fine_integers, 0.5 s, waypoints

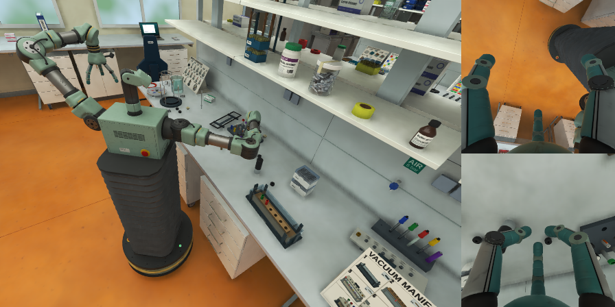R 267 -605 1045, 5 -4 -100, 98 -18 5, 27, tips 0 -21 146, 19 11 147, -18 10 147. L 319 319 1366, 0 0 -100, 0 -100 0, 142, tips 0 82 147, 71 -41 147, -71 -41 147. Base. Camera -842 -487 1903, 77 0 -64, 9 -99 11
26682,-60512,104494,23688,19706,186,2655,0,-2145,14610,1855,1077,14672,-1820,1032,14659,31948,31927,136584,31415,17,-18,14210,0,8199,14658,7107,-4103,14654,-7108,-4102,14654,0,0,0

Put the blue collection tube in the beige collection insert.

46865,-53381,104450,21455,21574,431,2561,0,-2069,14609,1844,1082,14677,-1867,1001,14657,31937,31921,136583,31415,17,-12,14210,0,8201,14656,7110,-4105,14652,-7109,-4103,14653,1,0,0
